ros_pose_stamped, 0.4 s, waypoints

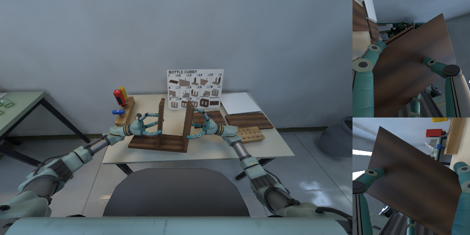R 496 -68 203, 14 95 27, -44 30 -84, 142, tips 0 -66 146, 79 46 141, -82 47 139. L 487 92 207, 14 -96 25, 44 28 85, 103, tips 0 37 151, 68 -20 148, -67 -22 148. Base. Head 0 49. Camera 105 1 685, 66 0 -76, 0 -100 0
right_pose: {position: {x: 0.4960, y: -0.0681, z: 0.2034}, orientation: {x: -0.573, y: 0.191, z: 0.143, w: 0.784}}
right_gripper: {position: 0.1421}
right_thumb: {thumb_x: 0.0000, thumb_y: -0.0660, thumb_z: 0.1462}
right_index: {index_x: 0.0793, index_y: 0.0459, index_z: 0.1408}
right_middle: {middle_x: -0.0819, middle_y: 0.0467, middle_z: 0.1389}
left_pose: {position: {x: 0.4874, y: 0.0923, z: 0.2074}, orientation: {x: 0.582, y: 0.194, z: -0.138, w: 0.777}}
left_gripper: {position: 0.1033}
left_thumb: {thumb_x: 0.0000, thumb_y: 0.0369, thumb_z: 0.1506}
left_index: {index_x: 0.0682, index_y: -0.0202, index_z: 0.1484}
left_middle: {middle_x: -0.0672, middle_y: -0.0224, middle_z: 0.1485}
base: {forward: 0.0000, left: 0.0000, turn_left: 0.000}
head: {pan: 0.001, tilt: 0.851}

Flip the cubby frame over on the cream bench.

right_pose: {position: {x: 0.4986, y: -0.0683, z: 0.2009}, orientation: {x: -0.529, y: 0.324, z: 0.234, w: 0.749}}
right_gripper: {position: 0.0913}
right_thumb: {thumb_x: 0.0000, thumb_y: -0.0404, thumb_z: 0.1475}
right_index: {index_x: 0.0384, index_y: 0.0219, index_z: 0.1497}
right_middle: {middle_x: -0.0418, middle_y: 0.0244, middle_z: 0.1493}
left_pose: {position: {x: 0.4923, y: 0.0921, z: 0.2071}, orientation: {x: 0.537, y: 0.330, z: -0.232, w: 0.740}}
left_gripper: {position: 0.0880}
left_thumb: {thumb_x: 0.0000, thumb_y: 0.0361, thumb_z: 0.1505}
left_index: {index_x: 0.0078, index_y: -0.0039, index_z: 0.1437}
left_middle: {middle_x: -0.0092, middle_y: -0.0057, middle_z: 0.1443}
base: {forward: 0.0000, left: -0.0001, turn_left: 0.000}
